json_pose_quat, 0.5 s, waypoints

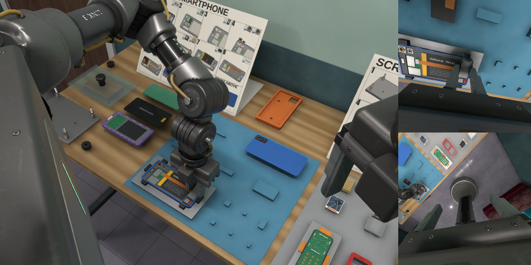R 374 -95 482, 0 0 -100, 0 -100 0, 110. L 370 305 34, 0 -1 -100, 49 -87 1, 25. Base. Camera 162 -170 787, 29 62 -73, 90 -43 -1
{"right": {"position": [0.374, -0.095, 0.482], "rotation": [0.000, -1.000, 0.000, 0.000], "gripper": 0.110}, "left": {"position": [0.370, 0.305, 0.034], "rotation": [0.003, 0.968, 0.251, 0.001], "gripper": 0.025}, "base": [0.000, 0.000, 0.000]}

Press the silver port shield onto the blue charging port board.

{"right": {"position": [0.375, -0.096, 0.482]}, "left": {"position": [0.370, 0.305, 0.037]}, "base": [0.000, 0.000, -0.001]}
